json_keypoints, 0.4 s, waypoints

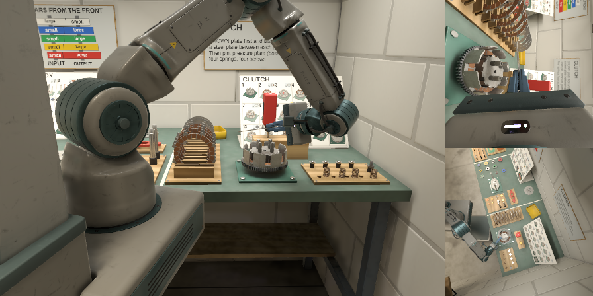R 538 -205 933, 56 77 -30, 21 21 95, 1. Base. Camera -351 -319 1155, 91 27 -31, 29 -96 1
{"arm": {"points": [470.1, -297.2, 968.4, 535.5, -207.1, 922.4, 540.1, -202.5, 942.9]}, "base": [0.0, 0.0, 0.000]}

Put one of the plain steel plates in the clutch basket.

{"arm": {"points": [464.1, -328.9, 928.3, 528.8, -232.2, 897.1, 531.0, -229.4, 916.9]}}
